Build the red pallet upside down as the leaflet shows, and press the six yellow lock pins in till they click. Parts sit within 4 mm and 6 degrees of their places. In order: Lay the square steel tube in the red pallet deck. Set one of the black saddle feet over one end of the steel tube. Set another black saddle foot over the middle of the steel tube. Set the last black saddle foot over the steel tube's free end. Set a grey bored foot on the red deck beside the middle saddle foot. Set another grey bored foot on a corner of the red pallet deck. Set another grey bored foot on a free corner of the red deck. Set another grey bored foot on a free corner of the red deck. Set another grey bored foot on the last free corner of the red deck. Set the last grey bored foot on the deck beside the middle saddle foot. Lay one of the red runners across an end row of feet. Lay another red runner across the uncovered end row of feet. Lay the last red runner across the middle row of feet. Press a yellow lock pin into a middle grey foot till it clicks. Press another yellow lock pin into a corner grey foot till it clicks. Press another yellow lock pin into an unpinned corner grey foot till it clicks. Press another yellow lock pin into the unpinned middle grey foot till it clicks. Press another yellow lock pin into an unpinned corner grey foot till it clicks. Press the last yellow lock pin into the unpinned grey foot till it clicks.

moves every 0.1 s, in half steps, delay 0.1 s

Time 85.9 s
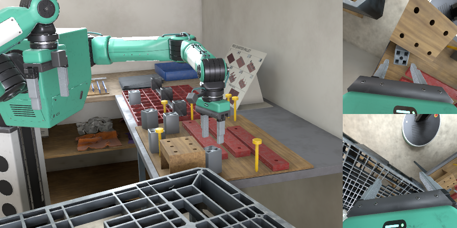C517 R422563486499600500529500596110e353548440 L524616546500600500444500583061e505556638

L498506502
L498504502
hold
hold
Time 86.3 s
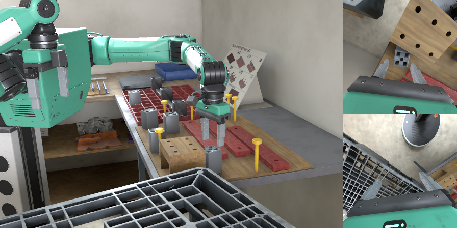C517 R422563486499600500530500596110e353548440 L524617546500600500444500583061e505557638

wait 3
L499498504
hold
L499498504
hold
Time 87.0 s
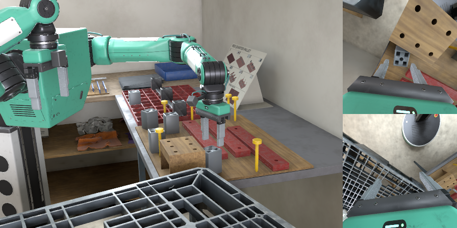C517 R422563486499600500530500596110e353548440 L524617546500600500444500583061e505557638

hold
L492510499500496500497
L485524496500494500500e498506490
L488540498
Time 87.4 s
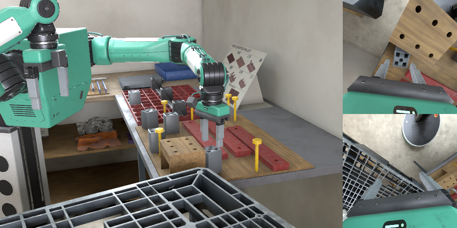C517 R422563486499600500530500596110e353549440 L522620546500600500442500582058e505557638

L496546501
L498540502
L498526502
L498512502
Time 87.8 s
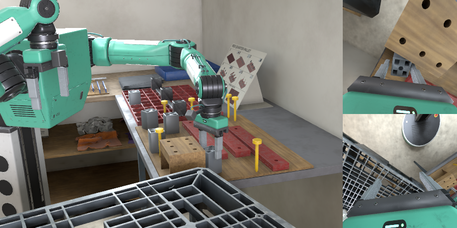C517 R422563486499600500530500596110e353549440 L522628545500600500442500581058e505562637

hold
L498498502
L498498502500498500460
L499498504500498500460
L498498502500500500460
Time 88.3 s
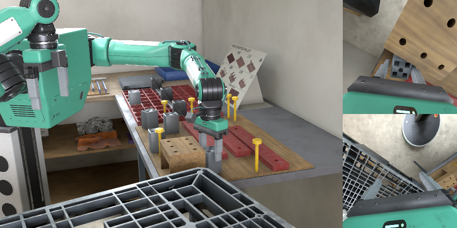C517 R422563486500600500530500596110e353549440 L522629545500600501441499581049e505562637

L498498502500500500490
L498498502498500500490
L498498502498500498490
hold
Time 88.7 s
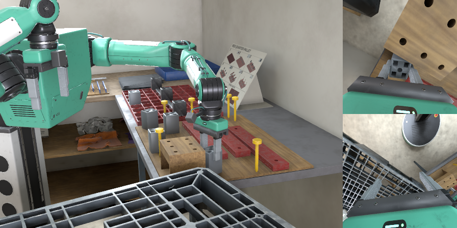C517 R422563486499600500530500596110e353549440 L522629545500600500441500581047e505562638

L498498502500500500500
hold
hold
hold
L498474502
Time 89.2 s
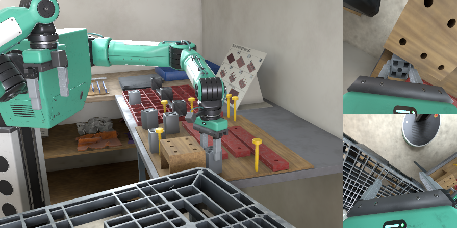C517 R422563486499600500530500596110e353549440 L522629545500600500441500581047e505562637

L498448502
L500420502e502458500
L498400502e499448496
L499392504e498446498
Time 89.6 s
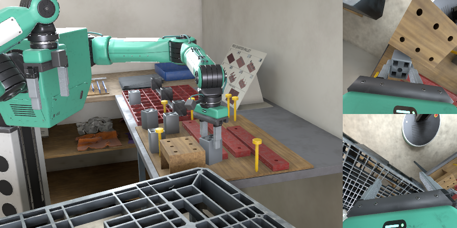C517 R422563486499600500530500596110e353548440 L522613545500600500441500581047e505554638

L497398509e496448503
L499408529
L501428555500502500500
L503448581500504500500
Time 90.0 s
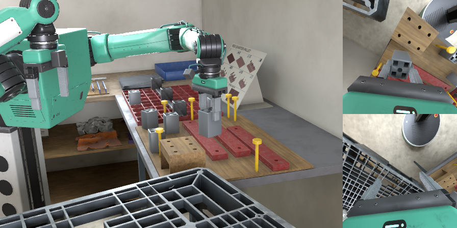C517 R422563486500600500530500596110e353549440 L522594551501600500442500581047e506544644

L502466601500506500500
L502482609500506502500e502494599
L502488609500506502500e497496596
L501494607500506500500e492502599
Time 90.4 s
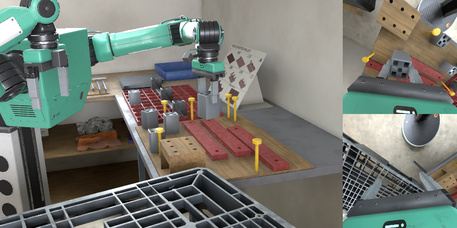C517 R422563486499600500530500596110e353549440 L523589574500600500445500584047e506542666

L502500609500506500500e488508597
L502504611502506502500e482512598
L502506611502506502500e477510593
L502508609500506500500
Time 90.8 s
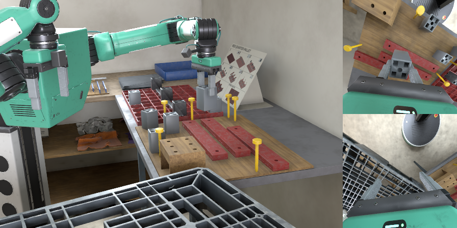C517 R422563486499600500530500596110e353549440 L524590597500600500449500586047e502544688

L502506609500506500500
L502508609500506500500
L504508609500506500500
L504508609500506500500e452510581
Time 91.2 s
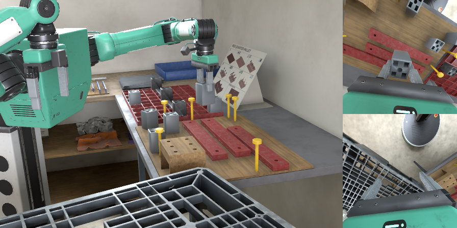C517 R422563486500600500530500596110e353549440 L525592621500600499454501589047e493548709

L501508607500506500500e448506577
L502508609502506500500
L502506609502506500500
L501506607500506500500
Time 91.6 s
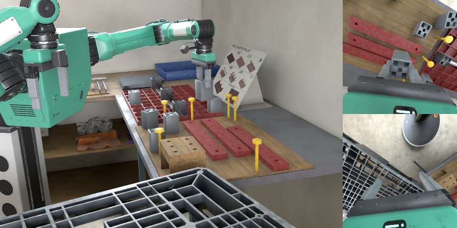C517 R422563486499600500530500596110e353549440 L526594645500600500458500591047e480550726

L501508607500506500500
L502508609500506500500
L502506609500506500500
L501506607500506500500
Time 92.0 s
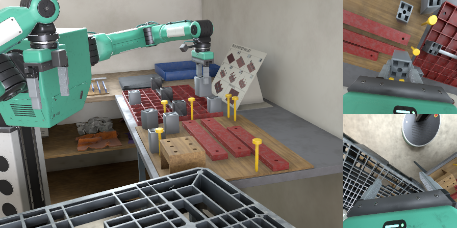C517 R422563487499600500530500596110e353549440 L526596669500600499462501593047e465553739

L501508607502506500500
L503508605502506500500
L503506605500504500500
L501506607500504500500
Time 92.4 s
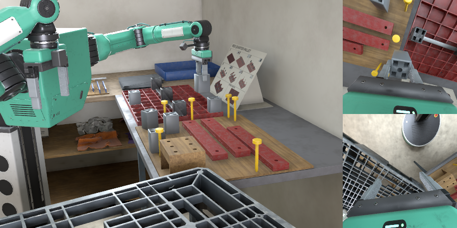C517 R422563487499600500530500596110e353549440 L528598692500600499466501594047e452555747

L501508605502506500500
L501508605502506500500
L501508607500506500500
L501510607500506500500
